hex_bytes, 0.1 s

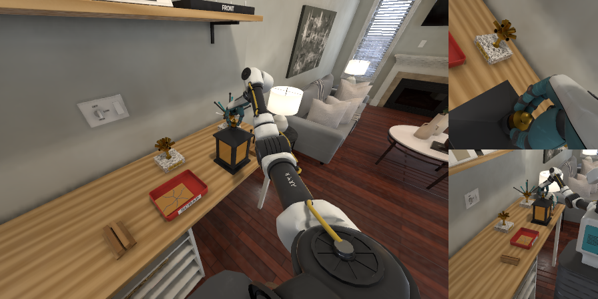R 49 364 667, 0 100 0, -94 0 33, 23, tips 15 28 124, 24 65 125, 6 65 125, -10 41 63, -21 39 56. Base. Head -37 38. Camera 625, 0 62 78, 100 0 0

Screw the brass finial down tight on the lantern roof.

8067FC8018088089CAEB78008008008008008008008008008008008007FE7FF7F4800800800800800
